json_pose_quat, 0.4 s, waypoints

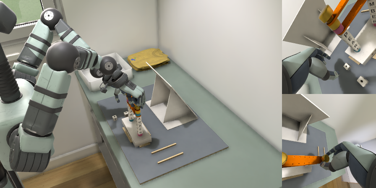R 475 -50 959, 0 -1 -100, 74 -68 0, 15, tips 13 20 105, 13 58 106, 6 36 57, -8 35 51. L 483 142 861, 0 1 -100, -99 14 0, 31, tips 13 -10 104, 13 -69 105, 6 -36 62, -8 -34 55. Base. Camera 187 -862 1629, 29 76 -58, 91 -40 -7
{"right": {"position": [0.475, -0.050, 0.959], "rotation": [0.002, 0.916, 0.402, -0.002], "gripper": 0.015, "thumb": [0.013, 0.020, 0.105], "index": [0.013, 0.058, 0.106], "middle": [0.006, 0.036, 0.057], "ring": [-0.008, 0.035, 0.051]}, "left": {"position": [0.483, 0.142, 0.861], "rotation": [0.003, -0.657, 0.754, 0.003], "gripper": 0.031, "thumb": [0.013, -0.010, 0.104], "index": [0.013, -0.069, 0.105], "middle": [0.006, -0.036, 0.062], "ring": [-0.008, -0.034, 0.055]}, "base": [0.000, 0.000, 0.000]}

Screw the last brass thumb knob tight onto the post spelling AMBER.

{"right": {"rotation": [-0.002, 0.667, 0.745, -0.003], "gripper": 0.020, "thumb": [0.013, 0.016, 0.105], "index": [0.013, 0.062, 0.106], "middle": [0.006, 0.036, 0.061], "ring": [-0.008, 0.034, 0.055]}, "left": {"position": [0.483, 0.141, 0.861], "rotation": [0.004, -0.657, 0.754, 0.003], "gripper": 0.030, "thumb": [0.013, -0.009, 0.104]}}
